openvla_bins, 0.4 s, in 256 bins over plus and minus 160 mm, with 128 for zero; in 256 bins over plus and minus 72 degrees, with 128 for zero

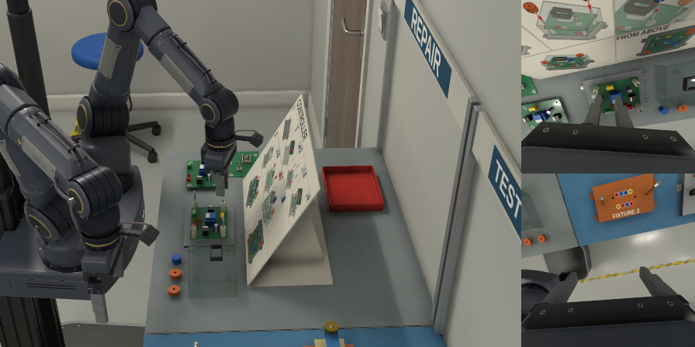R -272 215 1367, 0 83 55, -7 55 -83, 110. L -93 34 1834, 0 83 56, -24 54 -80, 22. Base. Camera 2002, 0 -83 -55

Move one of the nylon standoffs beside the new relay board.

128 128 128 128 128 128 255 130 164 94 128 132 131 50 128 128 128
